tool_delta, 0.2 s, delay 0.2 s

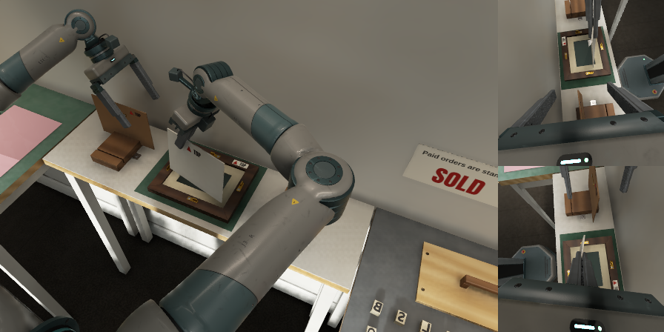R -168 728 701, -39 91 16, 61 12 78, 2. L -298 720 823, 45 86 -23, -42 -2 -91, 128. Base. Camera 897, 1 76 65, 100 -2 0

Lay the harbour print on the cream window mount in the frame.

R502498501501500498498 L462497455502500501500 B500500500
